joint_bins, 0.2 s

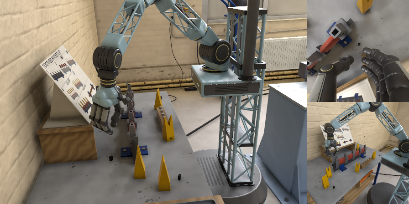R joints -25 44 32 88 -35 57 19, 601 512 170, 9 -8 -99, 63 77 0, 21, tips 0 -23 176, 30 22 178, 0 21 178, -30 22 178. Torso joints 462. Camera 425 1503 660, -1 -93 -37, -100 2 -4

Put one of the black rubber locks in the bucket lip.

127 131 126 129 126 124 130 37 128 128 128 128 128 128 128 128 128 128 128 128 128
